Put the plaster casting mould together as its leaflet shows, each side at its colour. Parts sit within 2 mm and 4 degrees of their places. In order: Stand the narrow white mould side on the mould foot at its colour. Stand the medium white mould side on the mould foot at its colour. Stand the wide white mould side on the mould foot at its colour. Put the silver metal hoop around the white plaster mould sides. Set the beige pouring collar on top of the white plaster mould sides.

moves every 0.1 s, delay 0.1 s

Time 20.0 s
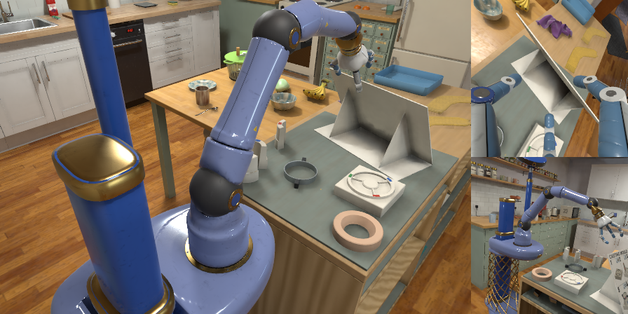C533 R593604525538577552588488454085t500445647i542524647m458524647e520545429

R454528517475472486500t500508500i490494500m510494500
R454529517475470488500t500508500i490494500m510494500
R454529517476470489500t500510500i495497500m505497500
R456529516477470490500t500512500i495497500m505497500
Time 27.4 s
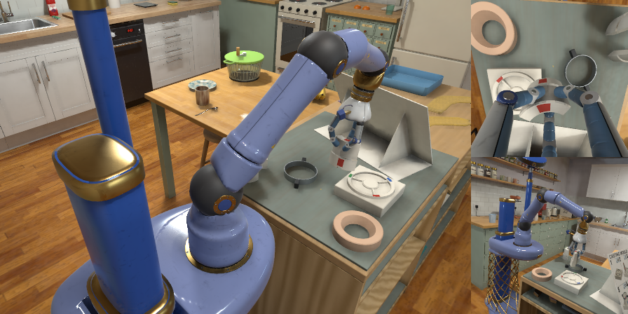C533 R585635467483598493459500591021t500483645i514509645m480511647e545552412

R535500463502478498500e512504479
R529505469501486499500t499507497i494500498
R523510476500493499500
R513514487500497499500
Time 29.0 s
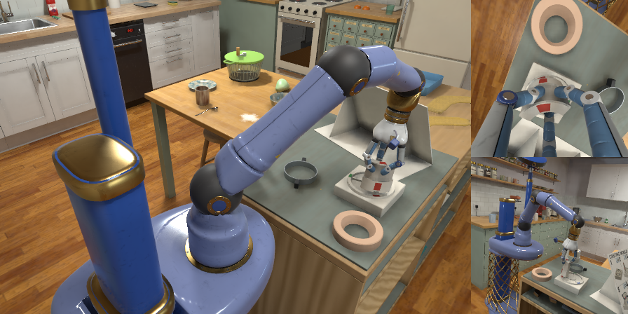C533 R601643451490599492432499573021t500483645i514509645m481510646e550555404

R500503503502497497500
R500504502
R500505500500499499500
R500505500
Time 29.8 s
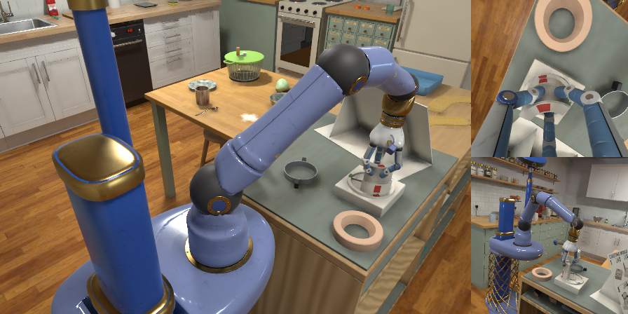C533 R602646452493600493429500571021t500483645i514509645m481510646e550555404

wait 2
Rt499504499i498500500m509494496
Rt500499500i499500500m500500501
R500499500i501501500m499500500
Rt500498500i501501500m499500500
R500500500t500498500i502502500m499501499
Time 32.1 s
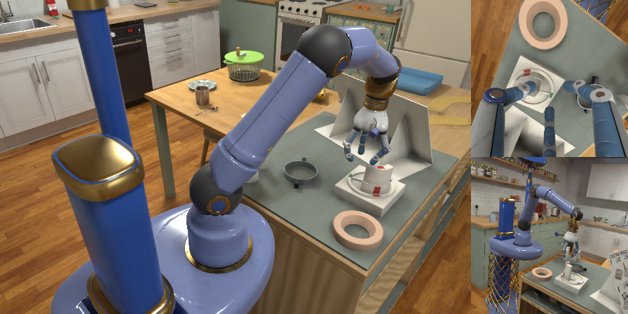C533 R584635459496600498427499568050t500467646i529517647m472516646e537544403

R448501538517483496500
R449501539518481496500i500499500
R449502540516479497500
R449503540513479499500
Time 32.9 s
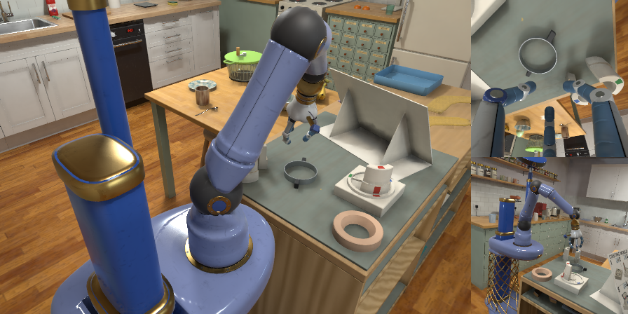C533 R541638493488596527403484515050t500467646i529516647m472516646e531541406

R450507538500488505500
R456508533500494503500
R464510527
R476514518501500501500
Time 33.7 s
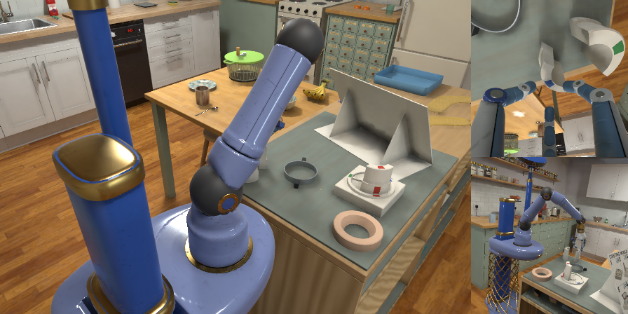C533 R519646509480595525402479504050t500467646i529516647m472516646e533547422

hold
hold
hold
hold
R500507501500499500500
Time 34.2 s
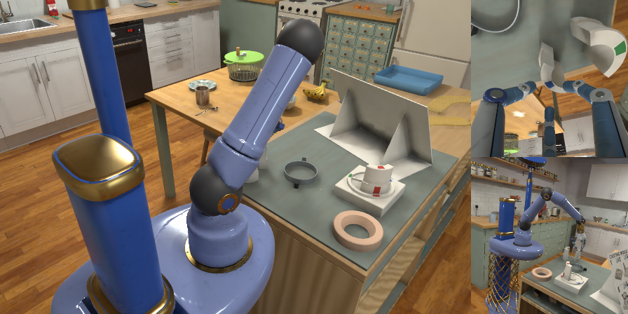C533 R519647509480595525402479504050t500467646i529516647m472516646e533548422

R500515503
R500520503500499501500
R500520502t500502500i497499500m502499500
R500518500t500505500i496498500m504498500
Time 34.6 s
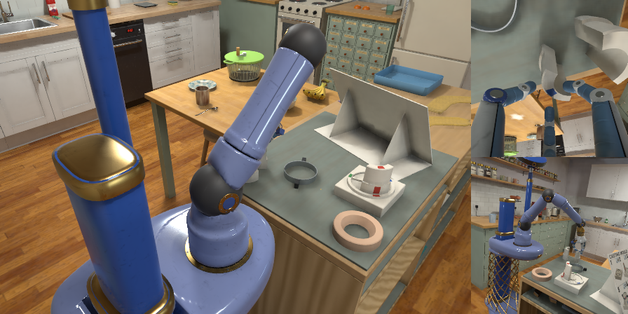C533 R519654510479595524403478503049t500467646i529516647m472516646e536552426

R500514500i496498500
R500508499t500505500i496498500m504498500
Rt500505500i496498500m504498500
Rt500505500i496498500m504498500
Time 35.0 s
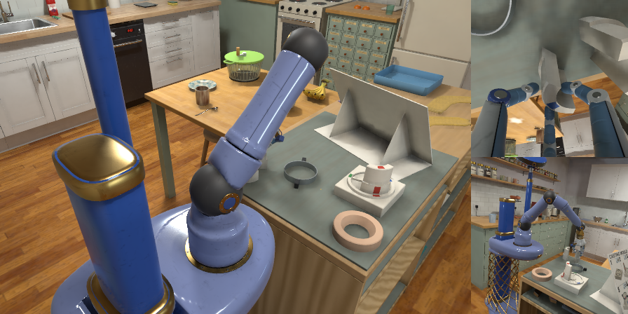C533 R519658510479595525403478503038t500474646i524514647m476514646e537553427

Rt500505500i496498500m504498500
Rt500505500i496498500m504497500
Rt500505500i496498500m504497500
Rt500505500i496497500m504497500
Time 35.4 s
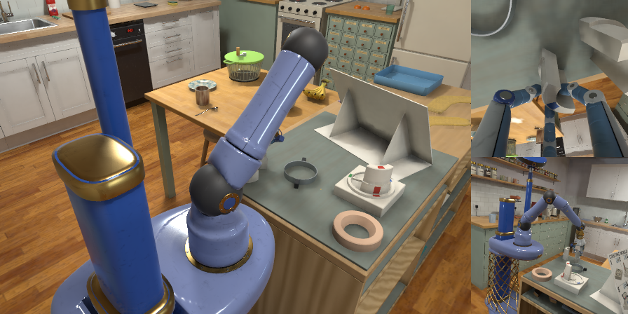C533 R519658510479595525403478503028t500480647i520511647m481511646e537553427

Rt500505500i496497500m504498500
Rt500499500i500500499m504498500
Rt500503499i496498498m503499499
Rt500507497i491495496m507496496
Rt500511495i486492494m511494494
Rt500508496i489493495m509495495
Rm508497496
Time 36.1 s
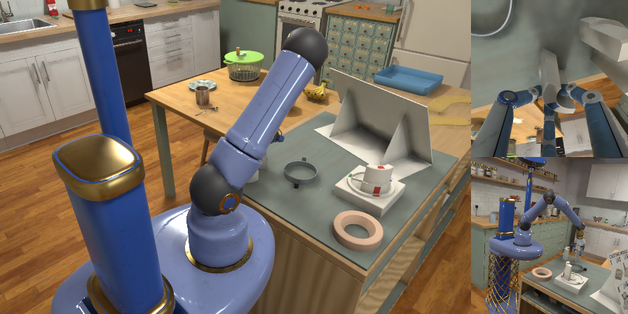C533 R519658510479595525403478503022t500483646i518511647m484508646e537553427

R499498500t500507497i489493495
R500493500i488492495m508498497
R502486500t500508497
R509478497i487492494
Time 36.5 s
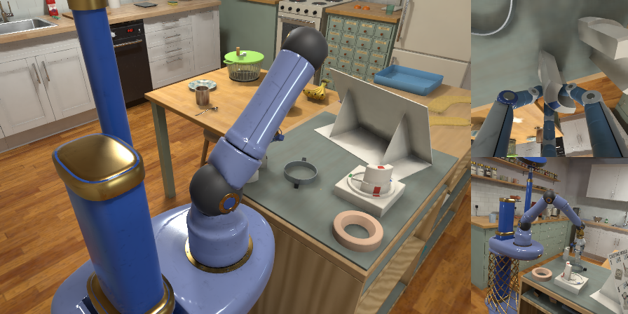C533 R520655510479595525402478503021t500483646i519511647m485508645e536552426

R519473494i487491493m508497496
R535476488t500509496i485490492m510496496
R548482484i484489491m511496495
R557486481
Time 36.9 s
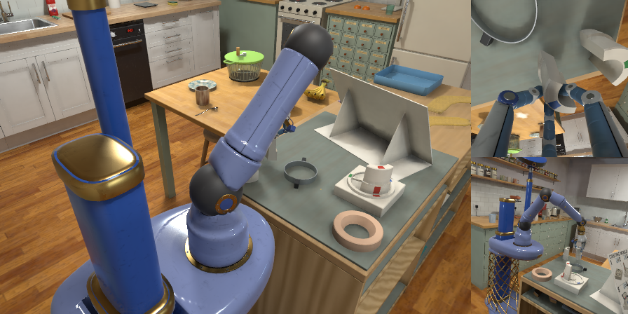C533 R533646506480595525402478503020t500483646i519511647m486508645e539550418

R560490480500500500500
R561492480500502500500i485490492
R560493480499505500500
R561493480498513501500
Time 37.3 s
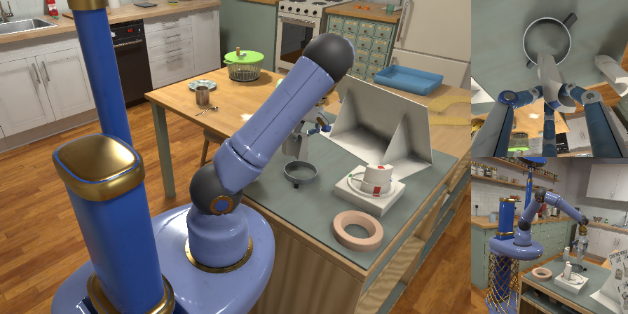C533 R558642497480595525403478506020t500483646i519510647m486507645e546553410

R560493481498520501500m509498496
R560493481498524502500
R561493482498525502500
R562492482498526502500
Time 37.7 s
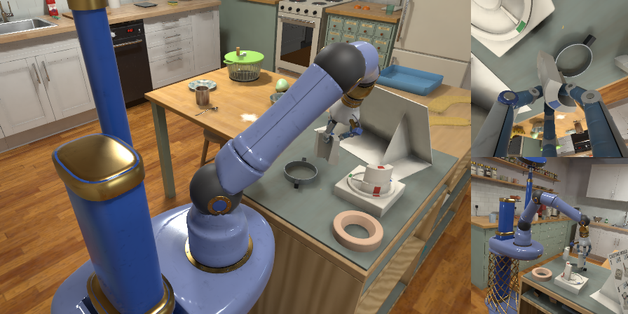C533 R584639490485595528411475537020t500483646i519510647m486508645e551556407

R560492483498525502500
R559491479498524502500
R556492476499520501500
R548494473499513500500
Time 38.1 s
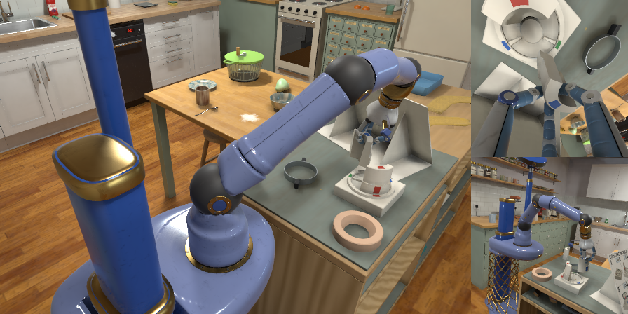C533 R606637482491595529427473563020t500483646i519510647m486508645e555561407

R540497472500506500500
R529503474
R519508477
R507512485t501509496i484490491m508499497
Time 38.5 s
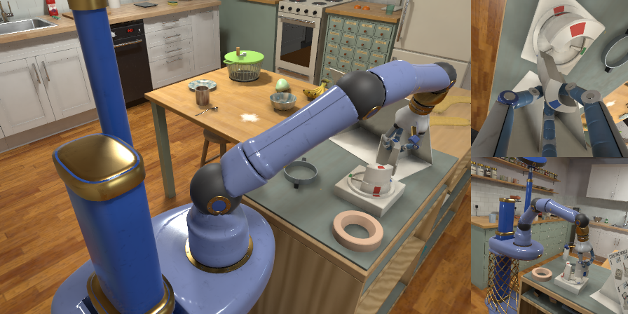C533 R622637471493595530433473569020t500483646i519510647m486507645e560568405

R498512494
R496509498
R498504499
R499502500
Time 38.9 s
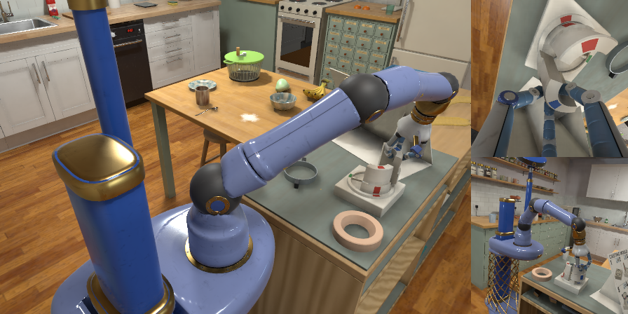C533 R622642468493595530433473569020t500484646i519510647m486508645e561568402

hold
hold
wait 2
R496499499498500501500t501509496i483490490m508500497
R492500498497499502500
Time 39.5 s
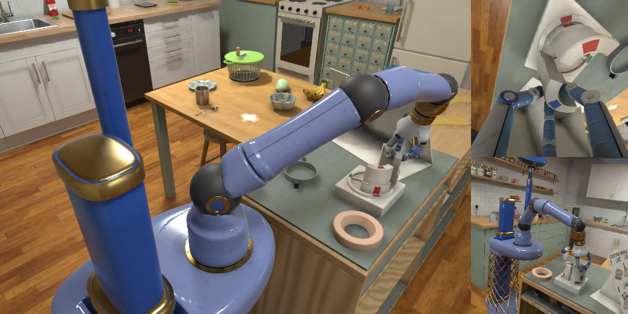C533 R622642468493595530433473569020t500484646i519510647m486508645e561568403

R490502498497499502500t501508496
R491504497498499501500
R494506498498500501500
R497508499
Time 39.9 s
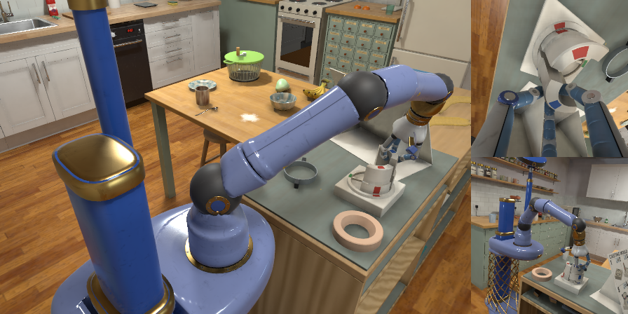C533 R618644467491596526432475569020t500484646i519511647m486508645e560567403

R499508500
R500506500
R500504499
R500504500t501508496i483489490
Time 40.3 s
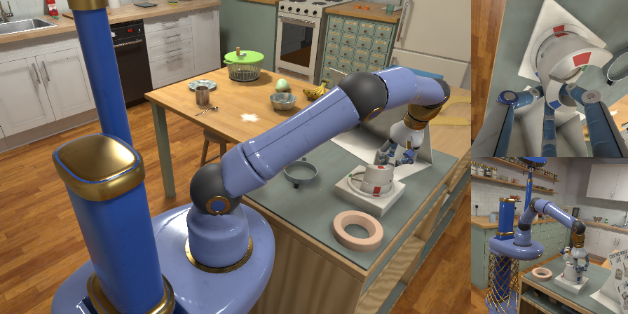C533 R617647467490596525433475570020t500484646i519511647m486508645e561568403

R500504499t501508496m507501497
R499502500
hold
R500500500
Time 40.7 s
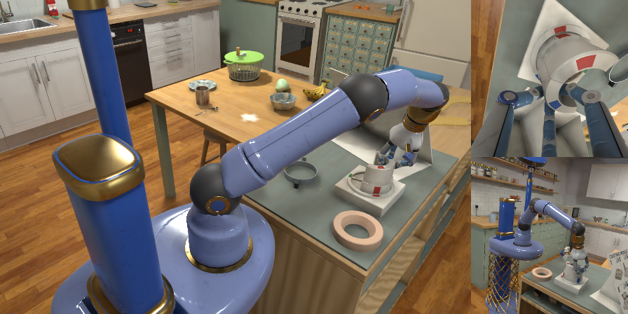C533 R617648467490596525433475570020t500484646i519511647m486508645e561568403

Rt501508497m507501498
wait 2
Rt501504498i491494496m504500499
Rt500500499i500499500m500499500
Rt500499500i501500500m499500500
Rt500498500i501501500m499501500
Rt500498500i501501500m498502500
Rt500497500i502501500m497502500
Rt500489500i507504499m491505500
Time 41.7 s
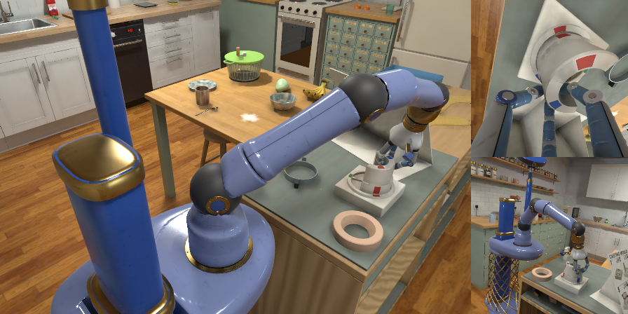C533 R617648467490596525433475569026t500481646i522512647m484509645e561568403

Rt500484500i508505499m489507501
R500499500t500488500i506504499m490506501
Rt500494501i503502500
R500498500
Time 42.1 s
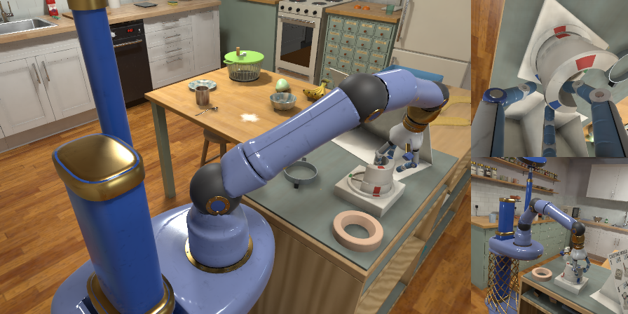C533 R617648467490596525433475570048t500467646i528516646m474515646e561568403

R500488500
R502476498
R509462491m499500501
R511456485
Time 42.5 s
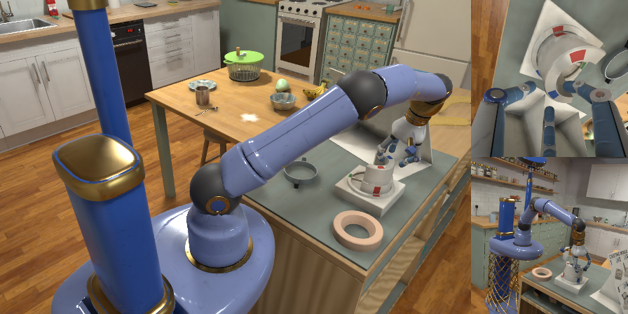C533 R619639466491596525433475570050t500467647i529517647m472516646e560566403

R489463488
R460475495
R440489502
R435500507
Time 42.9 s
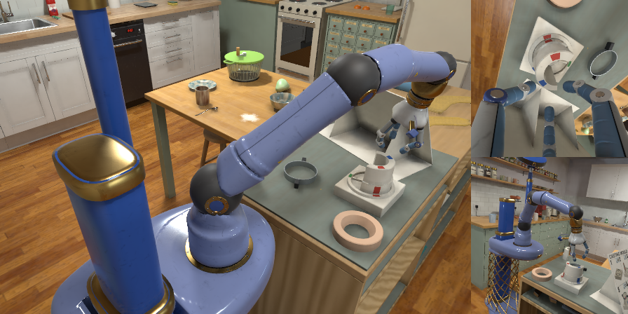C533 R606628463491596526433475570051t500467647i529517647m471516647e549553397

R434505510e464469490
R433506511501501500500e462472493
R433507512503506500500
R433508513503510500500
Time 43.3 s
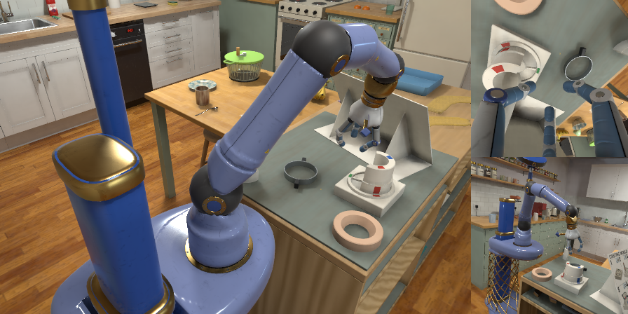C533 R579630468493596527435475572050t500467647i529517647m471516647e532540395

R434508513502509500500
R434508512501505500500
R433508513
R433508513
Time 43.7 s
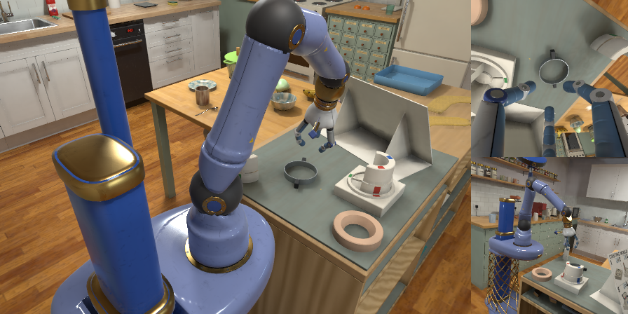C533 R555634472497595530441474577050t500467647i529517647m471516647e518534396

R434508513
R434508513
R434508513
R436507512
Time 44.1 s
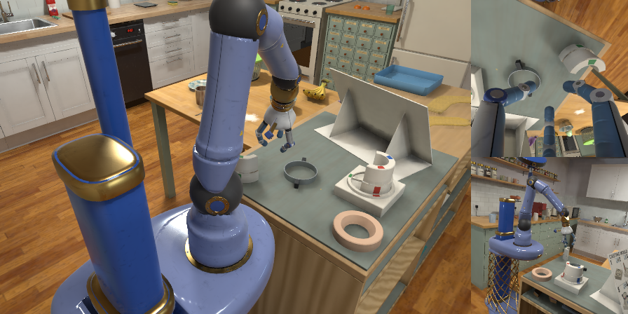C533 R524637478497596529441475577050t500467647i529517647m471516647e500530399

R442508510
R452510508
R470515505
R486518503
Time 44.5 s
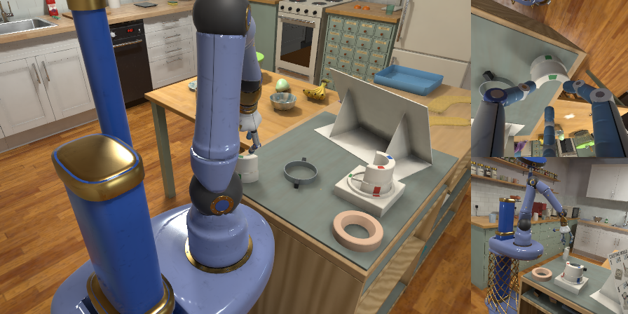C533 R504642481497596529441475577050t500467647i529517647m471516647e498530401

R495514502
R498507501500500501500
R500503500
hold
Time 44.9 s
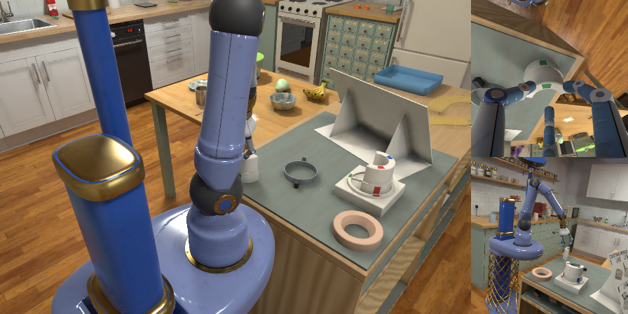C533 R503646481496596529441474577050t500467647i529517647m471516647e502531403

hold
hold
hold
R501508501
R501516502
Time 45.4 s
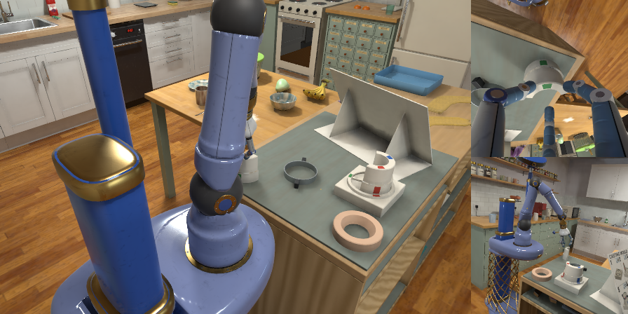C533 R503647482496596529441474577050t500467647i529517647m471516647e504531404

R501521502
R501522501t500503500i498499500m503498500
R500519500501499500500t500506500i496498500m505497500
R500514500m505497500
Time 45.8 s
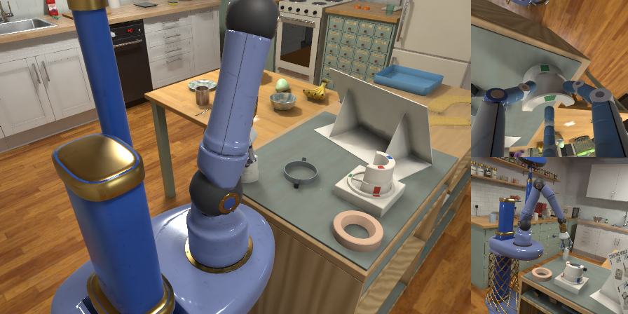C533 R503656482495595529441474576046t500469647i527516647m473515647e510534411

R500507499500500500500t500506500i496498500m505497500
R500503499t500506500i496498500m505497500
Rt500506500i496498500m505497500
Rt500506500i496497500m505497500
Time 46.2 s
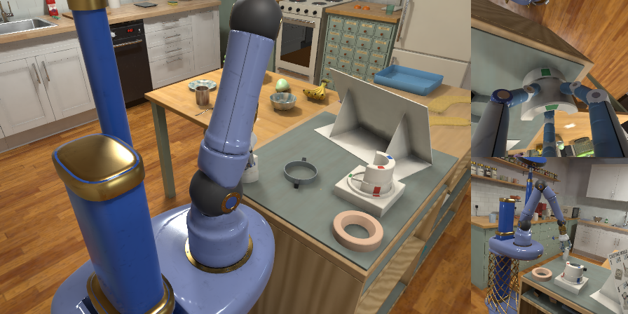C533 R503658482495595529441474576034t500476647i523513647m479512647e511535413

Rt500500499i496497500m506497499
Ri496497500m506497499
Rt500499499i496498500m501500499
Rt500501500i499500500m502499499
Rt500506499i494497498m507496497
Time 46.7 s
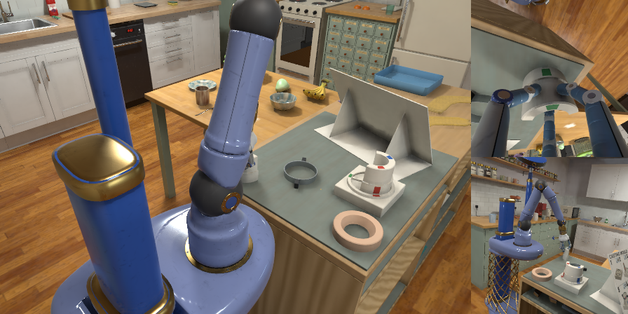C533 R503658482495595529441474576028t500477647i519511647m482510647e510535413

Rt500509497i490495495m512494495
Rm511494495
hold
Ri492498497
hold
R500498500m511493495
R500493500
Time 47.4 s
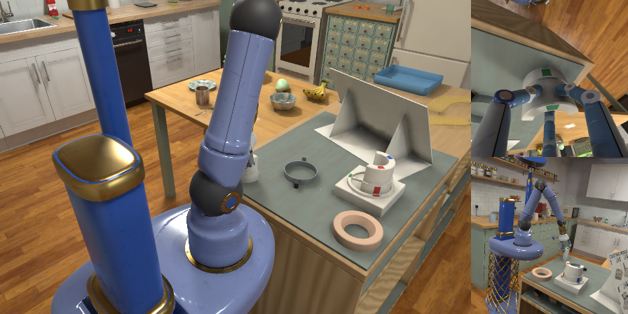C533 R503658482495595529441474576025t500479646i518509646m483510647e511535413

R501486500
R507478502500501500500
R517473505500503500500
R533477509500511500500t500508497i490498496m513492493
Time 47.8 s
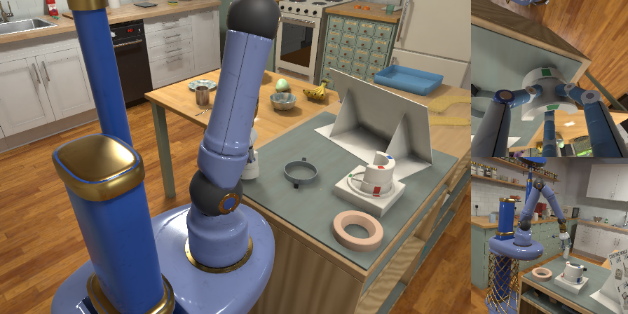C533 R505652483496596529442474577024t500479646i517509646m483510647e509533407

R547486512500520501500t500509496i489497495m514491492
R554493513500529501500i488497495m515490491
R555496511499535500500t500509496i489498495
R554495508499537500500m514490492
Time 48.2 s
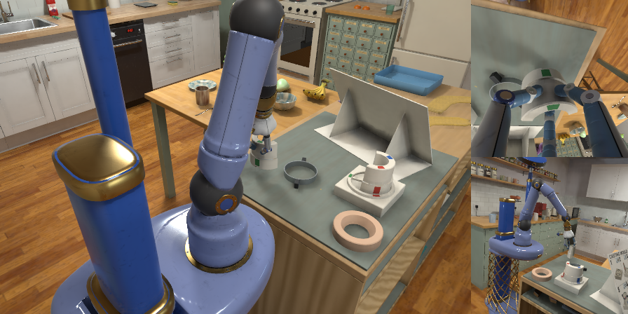C533 R525646488504596529470474592023t500480646i516508645m483510647e512534409

R554493505499538500500i490499496
R554490499500539500500
R552486493500538500500
R550483487500538500500
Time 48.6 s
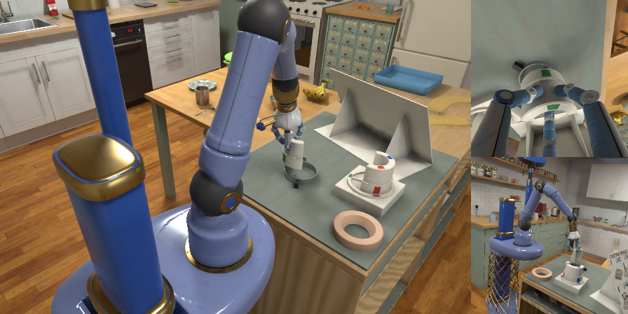C533 R547643489516596521522475594023t500480646i516508645m483509647e515536413

R550482484500539500500
R549484483500538500500
R548487483500536500500i490501496m515490491
R548492485500530500500
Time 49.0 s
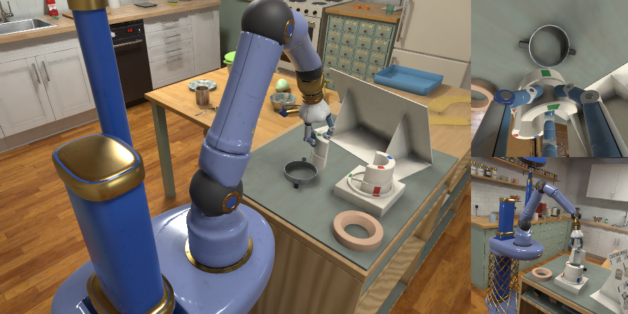C533 R566638483523597511564476573022t500480646i516508645m483509647e516537414

R546496487500524500500
R539503488500515500500
R530508490500508499500
R519511492500503499500
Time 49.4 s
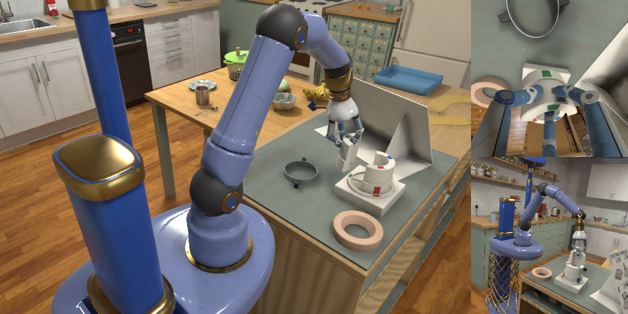C533 R586637476524597503586478545022t500480646i515509645m483510647e525542418

R511512495e510505500
R504509497i491501497
R501504499
hold
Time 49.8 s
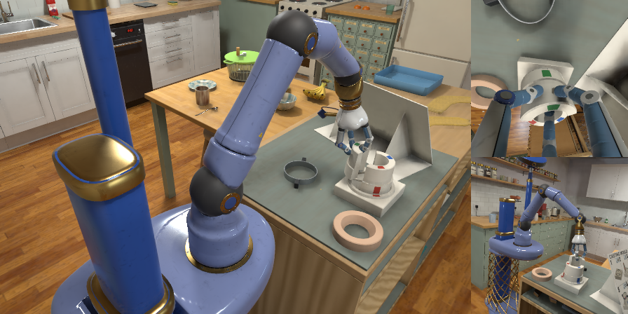C533 R591641474524597502587477544022t500480645i515509645m483510647e528543418

R499500500
hold
hold
Rt499508497i492501498m516489491
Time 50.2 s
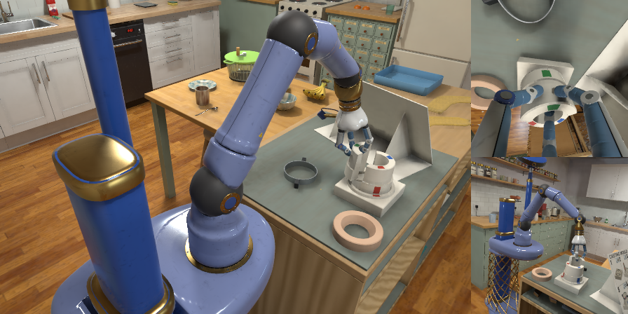C533 R590642475525597502587477544022t500480645i515509645m483510647e528543418

hold
hold
R504499496500498499500
R508500492500495498500
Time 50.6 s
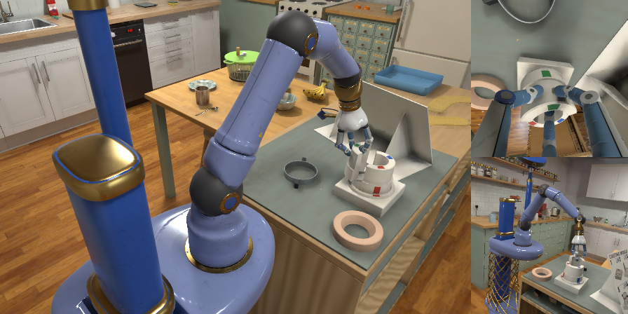C533 R591642474525597502586477545022t500480646i515509646m483510647e528543418

R509502490501494497500
R508504491501495497500
R506506494501496498500
R504508497
